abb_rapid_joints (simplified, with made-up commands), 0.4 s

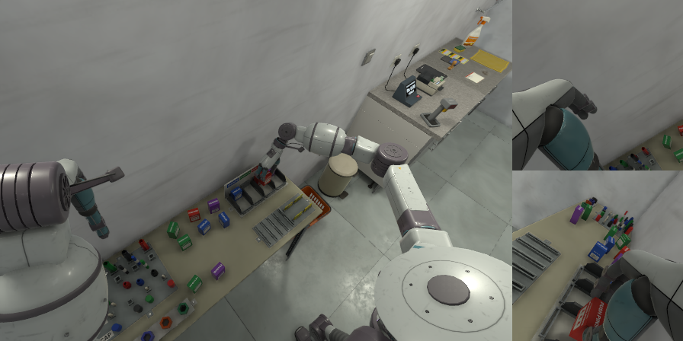R joints 103 48 -91 76 123 -67 -74, 777 -245 136, 0 2 -100, -3 100 2, 46, tips 22 24 153, 34 90 155, 9 91 154. L joints 118 52 -38 88 69 -115 23, 681 423 686, 0 0 -100, -100 0 0, 119, tips 21 14 152, 30 -130 154, 6 -130 154. Torso joints 492. Base. Camera 280 344 1197, 41 -42 -81, -63 -77 8
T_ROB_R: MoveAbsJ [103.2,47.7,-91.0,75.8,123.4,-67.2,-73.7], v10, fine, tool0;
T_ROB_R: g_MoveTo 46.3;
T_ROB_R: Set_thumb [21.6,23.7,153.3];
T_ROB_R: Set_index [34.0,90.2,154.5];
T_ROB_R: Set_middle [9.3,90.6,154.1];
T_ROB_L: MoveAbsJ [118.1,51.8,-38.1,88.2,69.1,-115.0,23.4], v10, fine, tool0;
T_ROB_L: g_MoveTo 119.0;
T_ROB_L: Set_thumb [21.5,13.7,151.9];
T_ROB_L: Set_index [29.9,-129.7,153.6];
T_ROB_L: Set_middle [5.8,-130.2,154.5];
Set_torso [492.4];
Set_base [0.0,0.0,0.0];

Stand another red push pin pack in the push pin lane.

T_ROB_R: MoveAbsJ [102.1,47.2,-91.0,75.2,122.3,-66.0,-73.8], v30, fine, tool0;
T_ROB_R: g_MoveTo 31.4;
T_ROB_R: Set_thumb [22.4,33.8,152.0];
T_ROB_R: Set_index [33.4,84.2,153.5];
T_ROB_R: Set_middle [9.1,85.7,153.0];
T_ROB_L: MoveAbsJ [118.1,51.8,-38.2,88.1,69.1,-115.0,23.4], v10, fine, tool0;
Set_base [0.1,0.0,0.0];
